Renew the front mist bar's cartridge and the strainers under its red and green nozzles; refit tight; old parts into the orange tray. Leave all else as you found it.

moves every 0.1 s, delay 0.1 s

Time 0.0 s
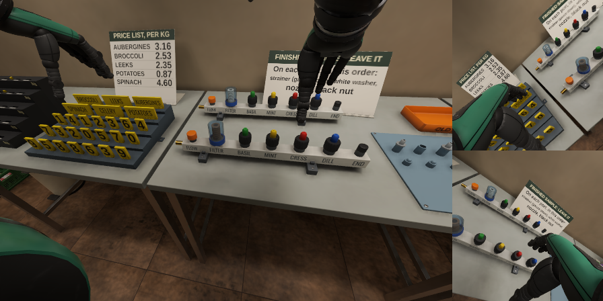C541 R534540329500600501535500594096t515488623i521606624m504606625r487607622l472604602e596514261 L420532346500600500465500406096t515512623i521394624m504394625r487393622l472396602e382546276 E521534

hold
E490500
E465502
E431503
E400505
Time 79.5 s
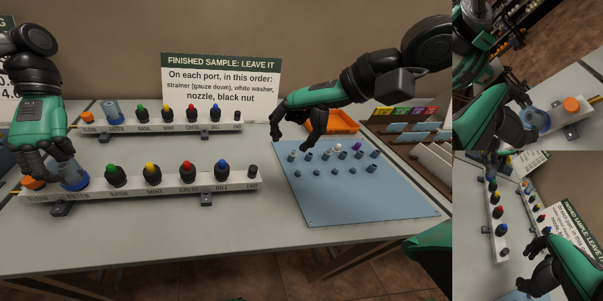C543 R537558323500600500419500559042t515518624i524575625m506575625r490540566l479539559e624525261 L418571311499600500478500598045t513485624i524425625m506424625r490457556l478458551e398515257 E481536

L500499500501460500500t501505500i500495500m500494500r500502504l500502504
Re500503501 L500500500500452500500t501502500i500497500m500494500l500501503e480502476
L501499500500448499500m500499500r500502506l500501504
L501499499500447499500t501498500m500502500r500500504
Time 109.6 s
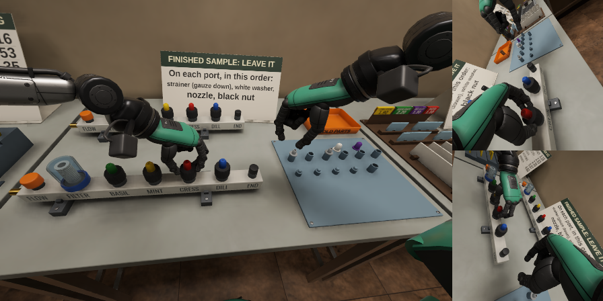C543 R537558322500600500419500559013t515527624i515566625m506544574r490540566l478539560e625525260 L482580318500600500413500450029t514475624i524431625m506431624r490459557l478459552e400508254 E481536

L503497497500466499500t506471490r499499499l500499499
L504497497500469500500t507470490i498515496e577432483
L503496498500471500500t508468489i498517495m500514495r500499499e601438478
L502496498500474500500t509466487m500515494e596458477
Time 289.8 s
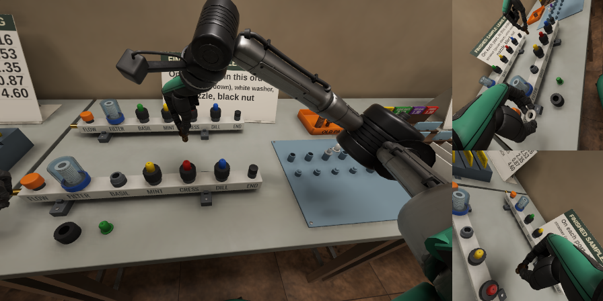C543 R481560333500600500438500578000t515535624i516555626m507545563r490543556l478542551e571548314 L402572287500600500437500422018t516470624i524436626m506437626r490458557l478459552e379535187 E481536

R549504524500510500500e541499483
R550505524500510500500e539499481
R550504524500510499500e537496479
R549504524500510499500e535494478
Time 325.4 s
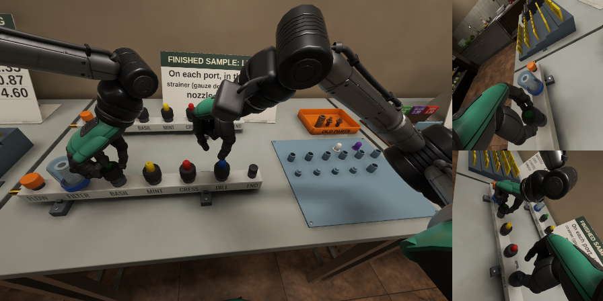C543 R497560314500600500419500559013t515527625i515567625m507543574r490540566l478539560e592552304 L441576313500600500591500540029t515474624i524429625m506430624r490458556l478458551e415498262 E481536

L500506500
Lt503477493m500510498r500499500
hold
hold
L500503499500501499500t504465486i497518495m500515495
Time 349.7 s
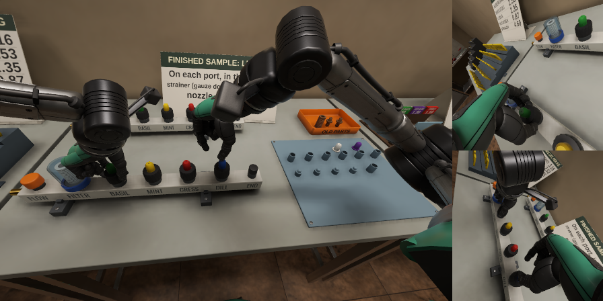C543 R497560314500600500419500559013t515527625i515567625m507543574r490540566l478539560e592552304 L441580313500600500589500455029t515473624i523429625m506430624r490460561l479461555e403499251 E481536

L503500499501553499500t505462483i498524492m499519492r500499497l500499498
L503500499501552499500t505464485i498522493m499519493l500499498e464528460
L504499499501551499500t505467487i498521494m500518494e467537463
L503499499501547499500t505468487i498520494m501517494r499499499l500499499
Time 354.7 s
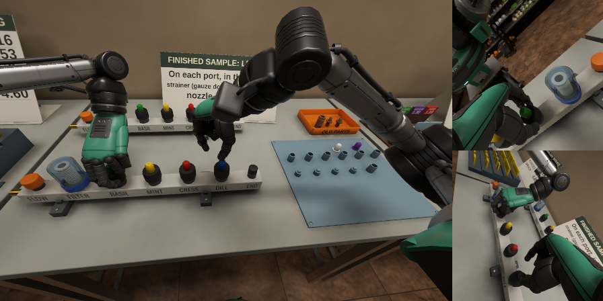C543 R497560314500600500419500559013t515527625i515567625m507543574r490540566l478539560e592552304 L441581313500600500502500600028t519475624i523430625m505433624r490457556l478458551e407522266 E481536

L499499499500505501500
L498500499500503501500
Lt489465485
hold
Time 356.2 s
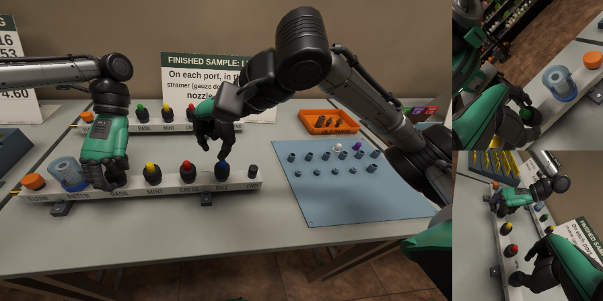C543 R497560314500600500419500559013t515527625i515567625m507543574r490540566l478539560e592552304 L441581313500600500509500600047t518484624i523421626m505423625r490458558l478459553e408520267 E481536

Lr500500504
Lt499500500r500500504l500500503
L500496500
L500489500r500500502l500500502
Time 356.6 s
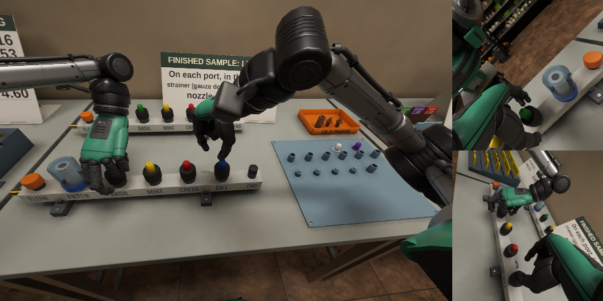C543 R497560314500600500419500559013t515527625i515567625m507543574r490540566l478539560e592552304 L441581313500600500509500600060t515491624i523416626m506416625r490459564l479461558e408520267 E481536

L500481500
L500476500r500500501e503485498
L500473499500498500500e504477496
L498470496500494500500e502476493
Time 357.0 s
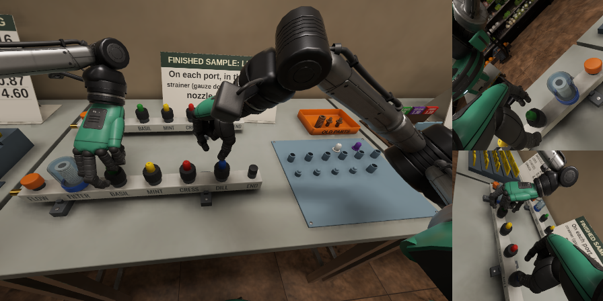C543 R497560314500600500419500559013t515527625i515567625m507543574r490540566l478539560e592552304 L441574313500600500509500600060t515491624i523416626m506416625r490459566l478461559e408517266 E481536

L494472493500487500500e495481489
L489480487499476500500e484488482
L486488483499467499500e474494475
L483493480500461499500e468495467
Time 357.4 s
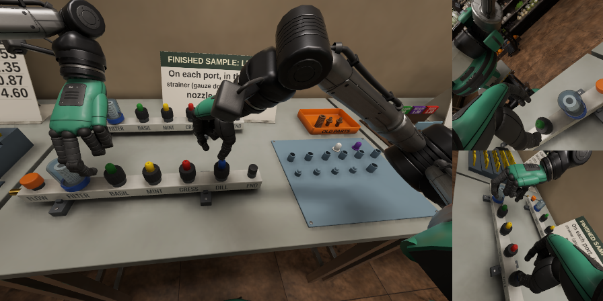C543 R497560314500600500419500559013t515527625i515567625m507543574r490540566l478539560e592551304 L439563310500600500488500599060t515491624i523416626m506416625r490460566l478461559e406508261 E481536

L482496478500458500500e465499461
L483497478499457499500e466501456
L484496478499458499500e466509452
L483497478499458499500e468515449
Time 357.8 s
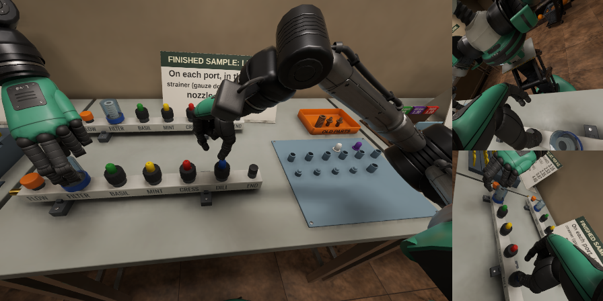C543 R497560314500600500419500559013t515527625i515567625m507543574r490540566l478539560e592551304 L432561301500600500434500575060t515491624i523416626m506416625r490460566l478461559e392507244 E481536

L483497478500458500500
L483496479500458500500
L485496481499463499500
L489497485499472499500
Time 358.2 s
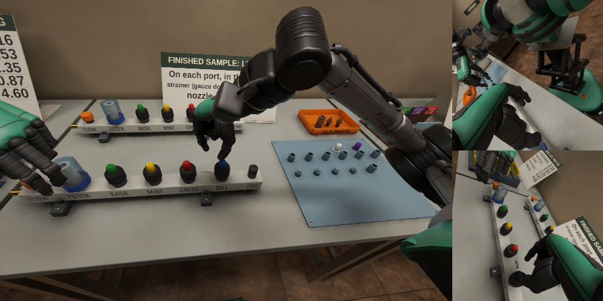C543 R497560314500600500419500559013t515527625i515567625m507543574r490540566l478539560e592552304 L424560292499600501402499521060t515491624i523416626m506416625r490460566l478461559e380514221 E481536

L493498491499482500500
L497499496500491500500
hold
hold
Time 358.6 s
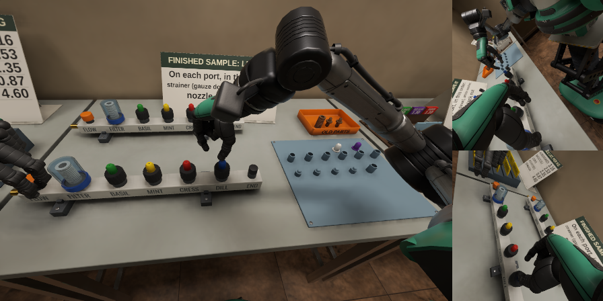C543 R497560314500600500419500559013t515527625i515567625m507543574r490540566l478539560e592552304 L420559288500600500400500491060t515491624i523416626m506416625r490460566l478461559e377520208 E481536

hold
hold
hold
hold
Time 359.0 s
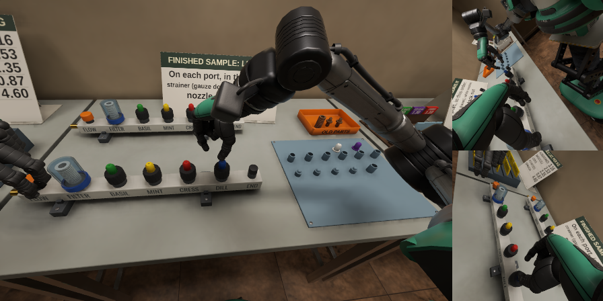C543 R497560314500600500419500559013t515527625i515567625m507543574r490540566l478539560e592552304 L420559287500600500400500491060t515491624i523416626m506416625r490460566l478461559e377520208 E481536

hold
hold
hold
hold
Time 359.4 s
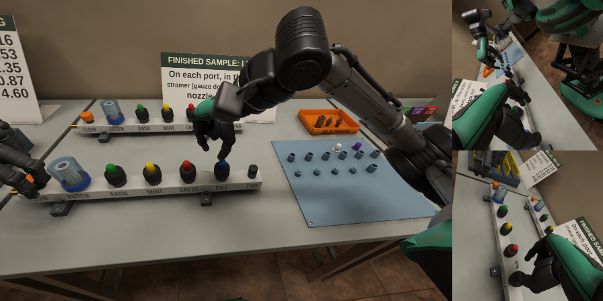C543 R497560314500600500419500559013t515527625i515567625m507543574r490540566l478539560e592552304 L420559287500600500400500491060t515491624i523416626m506416625r490460566l478461559e377520208 E481536

done
